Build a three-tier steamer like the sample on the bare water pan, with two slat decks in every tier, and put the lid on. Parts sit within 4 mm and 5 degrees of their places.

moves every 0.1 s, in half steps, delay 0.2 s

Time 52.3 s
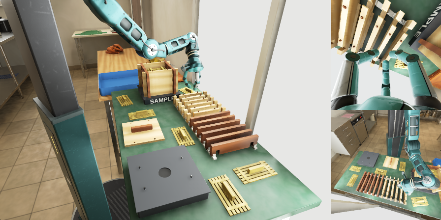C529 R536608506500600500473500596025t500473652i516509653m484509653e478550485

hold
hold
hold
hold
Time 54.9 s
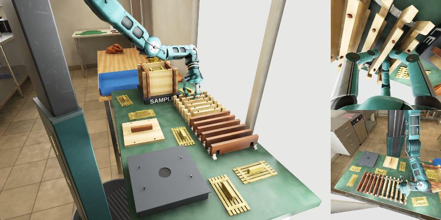C529 R536624506499600500472500596020t500475653i513508652m487508652e480548486

hold
hold
hold
hold
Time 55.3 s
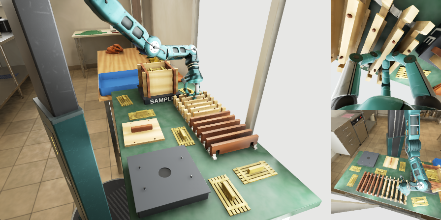C529 R536624506499600500472500596008t500480652i507504648m493504648e480548486

hold
R500478500
R500458500500502498500
R497450495507506487500
R493448488514510477500
R490448483518514471500
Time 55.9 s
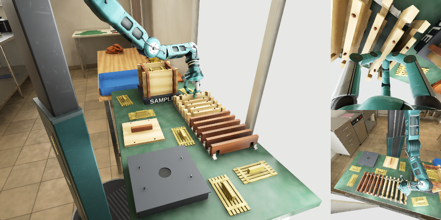C529 R537619506500600500472500596008t500480652i507504648m493504648e479549485

R491446477521518468500
R491442461530532464500
R494442443541546461500
R496456418548560465500
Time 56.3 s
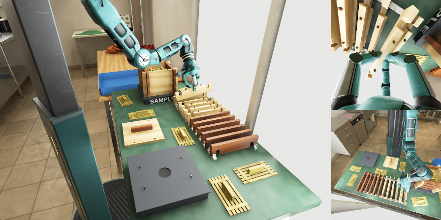C529 R536607503521597512481492598008t500480652i507504648m493504648e467560476

R497476398552568474500
R496494387553574485500
R494506385551576492500
R492516393548578498500
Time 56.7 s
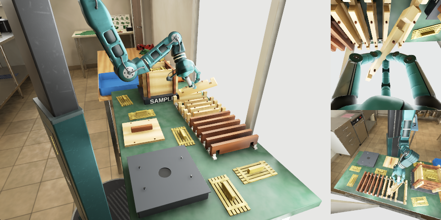C529 R535598487552581527516460590008t500480652i507504648m493504648e453569462

R490522402545580501500
R485524414543582503500
R484524424541584502500
R484520434542582505500
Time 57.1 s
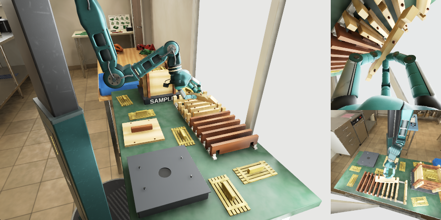C529 R534599466568571521553434554008t500480652i507504648m493504648e443571453

R482514440546580507500
R484510442548578508500
R486506443549578510500
R489506439550576513500
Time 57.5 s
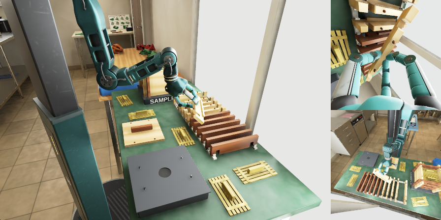C529 R530604448571570497569429482008t500480652i507504648m493504648e439572451

R492506436552576513500
R491506430552576515500
R491502421549576517500
R491496413546576522500
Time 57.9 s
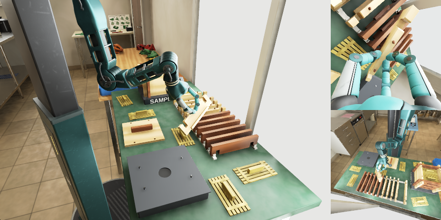C529 R528606436561578487550449430008t500480652i507504648m493504648e441572448

R489492406543578525500
R484492401539580526500
R479492396535582525500
R475494395529584524500
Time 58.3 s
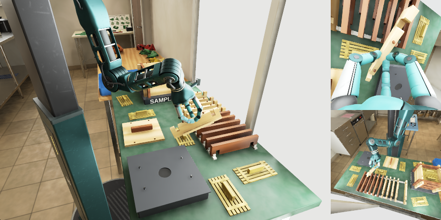C529 R525606416538592489497489401008t500480652i507504648m493504648e449570439

R473500396525586523500
R471510402519588521500
R471520410512588519500
R476528426508576517500
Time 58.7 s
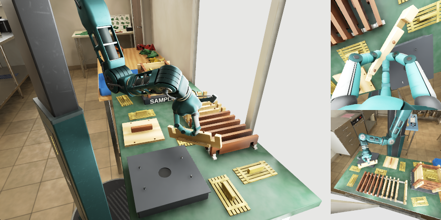C529 R519605393515599496438506421008t500480652i507504648m493504648e455565427

R480532441505560512500
R488524468500534506500
R496508491
hold
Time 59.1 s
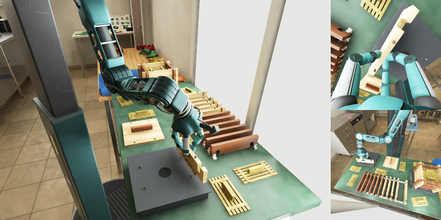C529 R513611376501600501405501468008t500480652i507504648m493504648e455563421

hold
R500500502500500500500
R500500500
hold
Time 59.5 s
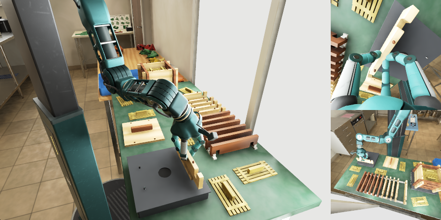C529 R513612375500600500404500472008t500480652i507504648m493504648e455563421

hold
R498500501
R494502500498502500500
R494506500
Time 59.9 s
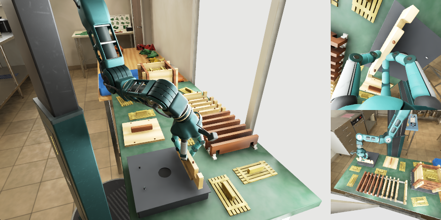C529 R513612375500600500404500472008t500480652i507504648m493504648e455563421

R498506501
R500510500
R500512500
R500512500
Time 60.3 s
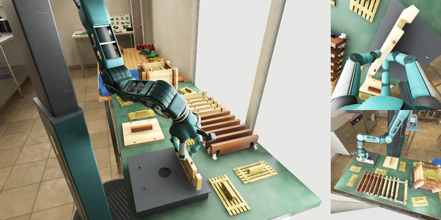C529 R512613375500600499404500473008t500480652i507504648m493504648e454564422

R500512502
R500508500
hold
hold
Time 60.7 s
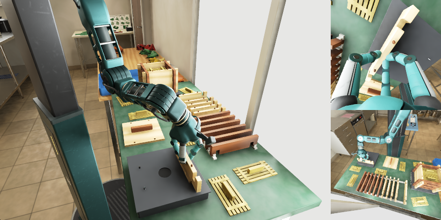C529 R512616375500600499404500473008t500480652i507504648m493504648e454564422

Rt500490500i507504499m493504499
Rt500486499
Ri507504499m493504499
Ri510506502m490506502
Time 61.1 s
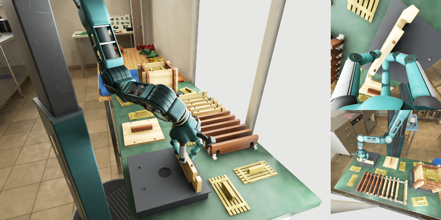C529 R512616375500600499404500473012t500477651i508505647m492505647e454564422

R500500502t500503501i505503503m495503503
Rt500506501i502501504m498501504
R500500500t500506501i498499502m502499502
Ri498499503m502499503
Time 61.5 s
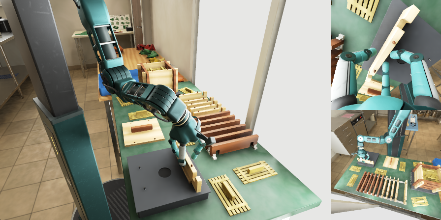C529 R512616375500600499404500473032t500467651i517510648m483510648e454564422

hold
hold
hold
hold
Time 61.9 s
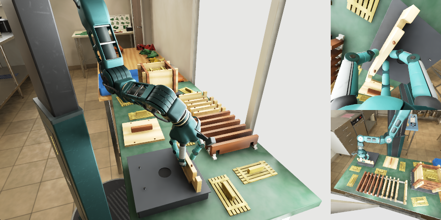C529 R512616375500600499404500473026t500473652i516509653m484509653e454564422

R500480500
R503460505501496502500
R523444524506484508500i499500500
R544438553510470511500m501500500
R554454586508460508500
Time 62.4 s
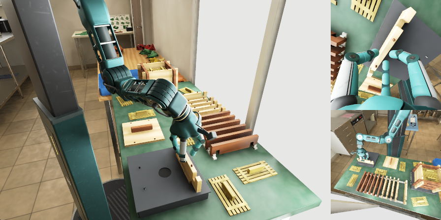C529 R512612375500600499404500472026t500473652i516509653m484509653e455564422

R552480612504454501500
R547500623500448494500
R540512626498444491500
R536518627498440493500
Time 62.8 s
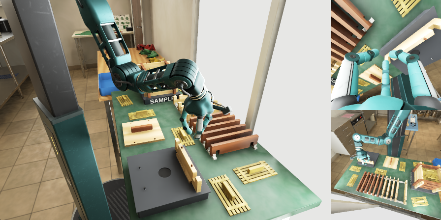C529 R524603396495600502418497442025t500473652i515509653m485509653e463561424

R538520625499438496500
R539520623500436498500
R541520624500434500500
R538520627500436500500
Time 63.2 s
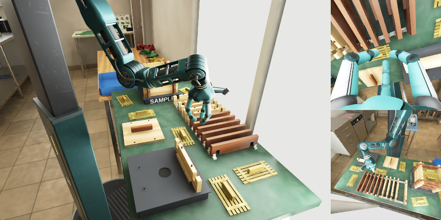C529 R532607423499600499452498412025t500473652i515509653m485509653e465563434

R536520627502440500500
R536522625502444500500
R535524620502448500500
R529522604504456499500
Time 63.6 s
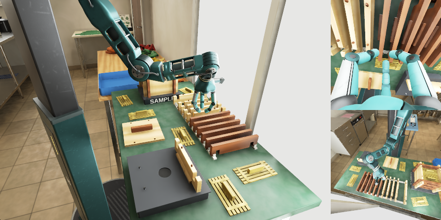C529 R540611447499600498492498400025t500473652i515509653m485509653e474560443

R520516582505468497500
R511508544502482499500
R503502513
hold
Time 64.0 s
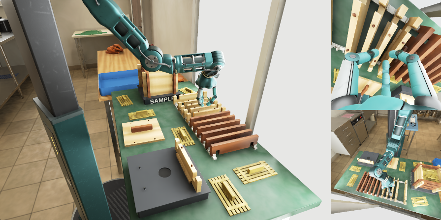C529 R546616472500600499527499404025t500473652i515509653m485509653e485554452

hold
hold
R500500500
hold
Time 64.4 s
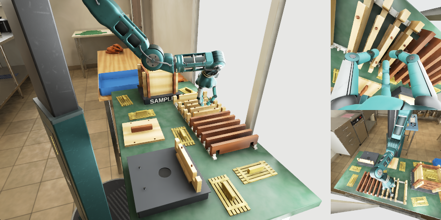C529 R546616472500600499528499404025t500473652i515509653m485509653e486553453

hold
R498512500
R498526500502500499500
R498530500
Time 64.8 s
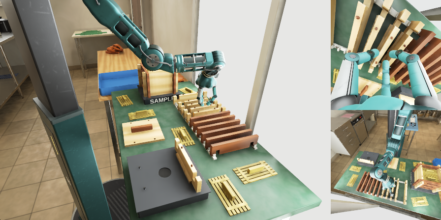C529 R546616472500600499528499404025t500473652i515509653m485509653e486553453

R500528500
R500520500
R500512500
R500506500
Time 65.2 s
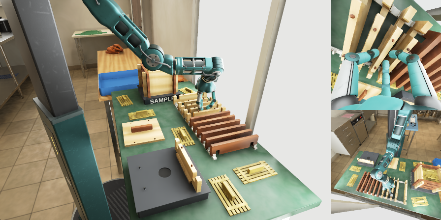C529 R546622472500600500528500404025t500473652i515509653m485509653e486553453

hold
hold
Rt500508500i492495500m508495500
Rt500516499i484491491m516491491
Rt500524490i484491491m516491491
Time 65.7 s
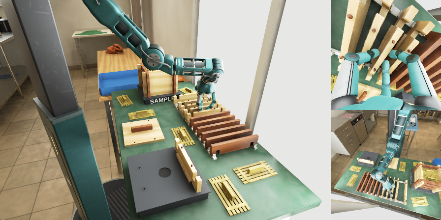C529 R546623472500600500528500404025t500473652i515509653m485509653e486552453

Rt500528482i485491490m515491490
Rt500528482i485491489m515491489
R500500500
hold
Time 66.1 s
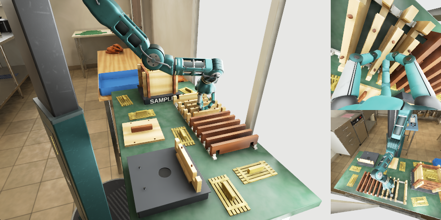C529 R546623472500600500528500404008t500479652i507504649m493504649e486552453

hold
Rt500527484
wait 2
R500478500
R497458497502500499500
R477452484517500490500
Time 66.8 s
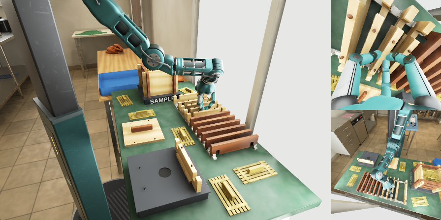C529 R546623472500600500528500404007t500480652i507504649m493504649e486552453

R455452468532500481500
R435452455540504479500
R417450438543520484500
R409454421533538494500
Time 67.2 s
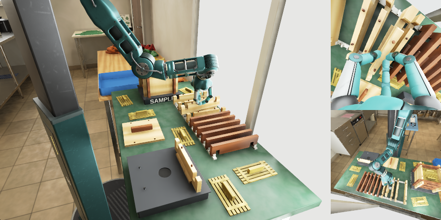C529 R540612468510598516528513405007t500480652i507504649m493504649e476560449

R416466408508554510500
R426478401486564521500
R432484394473568524500
R433488390468566519500
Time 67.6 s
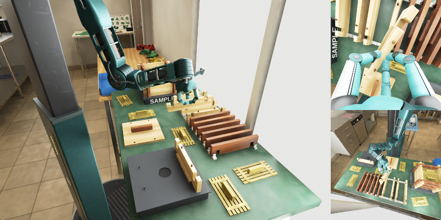C529 R522603450518595526498526404007t500480652i507504649m493504649e454569443

R432490388471562507500
R430490387476558498500
R430494385484554492500
R432500386490550489500
